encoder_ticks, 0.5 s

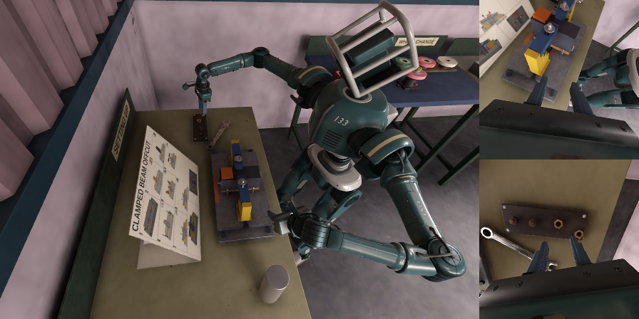R joints 89 76 -95 80 -88 80 -1, 456 -523 96, 7 2 -100, 8 -100 -2, 42. L joints 76 73 -75 110 -54 67 -60, 408 206 185, -1 -72 -69, -100 1 0, 44. Torso joints 465. Base. Camera 712 516 896, -29 -60 -75, -92 38 5
3064,2918,968,2957,1047,2960,2032,42,2915,2876,1196,3303,1431,2814,1360,44,465,0,0,2048

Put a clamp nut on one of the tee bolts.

3008,2878,954,2803,1069,2951,2013,42,2915,2877,1196,3303,1432,2814,1360,44,465,0,0,2048
